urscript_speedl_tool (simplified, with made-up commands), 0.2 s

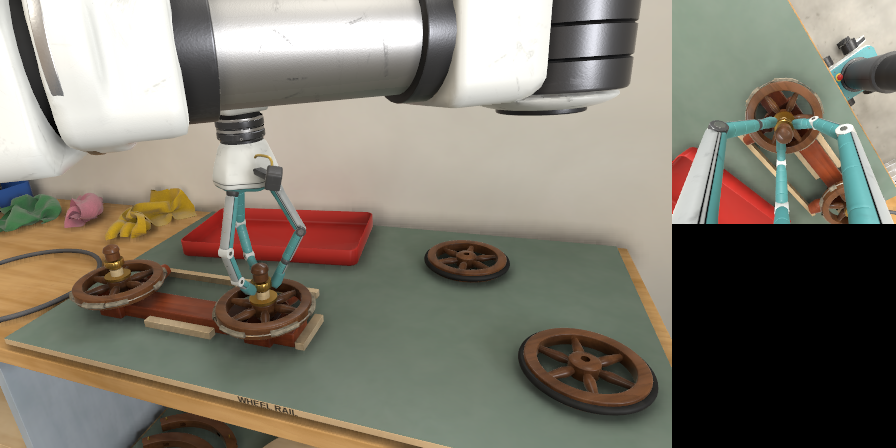R -123 314 563, 0 100 0, -100 0 -7, 23, tips 0 -18 198, 13 13 199, -18 5 199. Base. Camera 415, -2 38 92, 100 6 0

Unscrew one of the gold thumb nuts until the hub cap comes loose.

speedl(in_tool([-0.002, 0.001, 0.000, -0.02, 0.01, -0.71]), a=5)
rq_move(242)
set_thumb([0.000, 0.000, 0.000])
set_index([0.006, -0.013, 0.000])
set_middle([0.007, 0.014, 0.000])
set_base([0.000, 0.000, 0.00])
